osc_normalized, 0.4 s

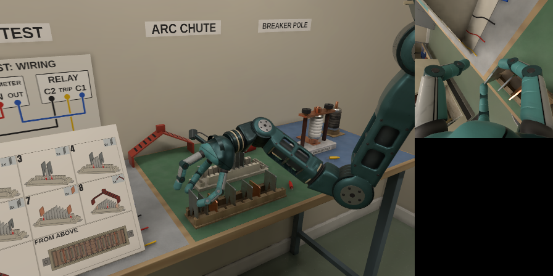R 474 265 955, 27 64 -72, -28 -66 -69, 62, tips 0 -39 153, 35 20 152, -34 19 153. Base. Camera 41 744 1361, 57 -73 -38, -79 -62 -1

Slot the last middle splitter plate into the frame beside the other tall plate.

[0.000, 0.000, 0.000, 0.000, 0.000, 0.000, 0.49, 0.000, 0.031, -0.013, -0.042, -0.025, -0.017, 0.048, -0.031, -0.023, 0.000, 0.000, 0.000]
